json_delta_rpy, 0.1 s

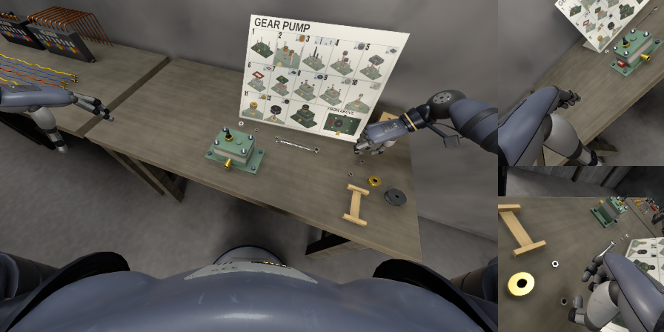R 482 -394 910, -1 0 -100, -3 100 1, 13, tips 18 27 107, 17 67 108, 7 43 74, -10 40 66, -21 39 59. L 400 399 1093, 0 0 -100, -87 50 0, 96, tips 15 12 123, 21 -106 124, 4 -106 125, -13 -107 122, -28 -104 102. Base. Head 1 58. Camera 118 1 1406, 52 1 -85, 2 -100 0

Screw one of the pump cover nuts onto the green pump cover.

{"right": {"position": {"x": 0.1, "y": -2.1, "z": -8.9}, "rotation": {"roll": -0.1, "pitch": -0.3, "yaw": 0.4}}}
